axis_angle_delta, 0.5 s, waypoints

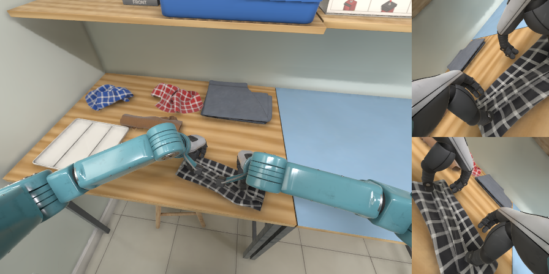R 456 -55 817, -3 0 -100, 100 6 -3, 62, tips 15 10 125, 21 87 126, 4 86 125. L 491 95 820, -2 1 -100, -95 31 2, 46, tips 15 -17 125, 21 -77 125, 4 -78 125. Base. Head 9 49. Camera 156 12 1332, 65 10 -75, 15 -99 0

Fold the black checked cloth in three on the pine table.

right position: -1.2 0.1 0.3; rotation: 0.04 -0.15 -0.99 7.4; gripper: 4.2; thumb: 0.0 0.8 0.0; index: 0.0 -1.3 0.0; middle: 0.0 -1.1 0.0
left position: 0.9 -1.4 0.2; rotation: -0.05 -0.13 -0.99 9.3; gripper: 3.1; thumb: 0.0 -0.7 0.0; index: 0.0 0.9 0.0; middle: 0.0 0.8 0.0
base: 0.0 0.0 0.0
